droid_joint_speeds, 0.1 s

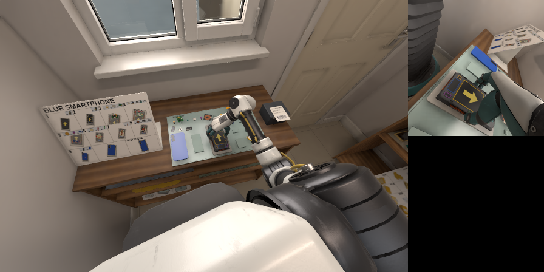R joints 12 25 96 62 -95 -72, 417 -270 47, 1 0 -100, 17 99 0, 69, tips 15 5 124, 24 89 125, 6 89 125, -10 42 56, -22 42 51. Torso joints 380. Base. Camera 64 -32 708, 49 -21 -85, -39 -92 1

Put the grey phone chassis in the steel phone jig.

[0.00, 0.00, 0.00, 0.00, 0.00, 0.00, 0.43, -0.005, -0.032, 0.000, 0.001, 0.015, -0.001, 0.003, 0.020, -0.002, 0.000, 0.000, 0.000, 0.000, 0.000, 0.000, 0.000, 0.000, 0.000, 0.00]
